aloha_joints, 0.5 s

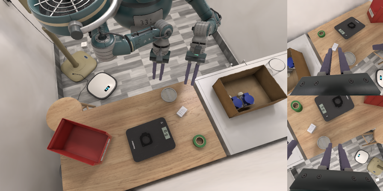R joints 95 5 -95 109 78 -98 -47, 306 -16 179, 31 -18 -93, -50 -87 0, 20. L joints 20 39 -24 136 -143 82 20, 378 115 179, 63 -36 -69, -50 -87 0, 20. Torso joints 556. Camera 651 -150 838, -38 6 -92, 29 96 -6
[0.344, 0.672, -0.421, 2.367, -2.491, 1.427, 0.351, 0.24, 1.654, 0.093, -1.659, 1.903, 1.356, -1.718, -0.819, 0.25, 0.556]

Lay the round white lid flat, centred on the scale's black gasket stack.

[0.367, 0.671, -0.417, 2.374, -2.475, 1.451, 0.360, 0.24, 1.664, 0.095, -1.641, 1.904, 1.370, -1.731, -0.825, 0.25, 0.506]
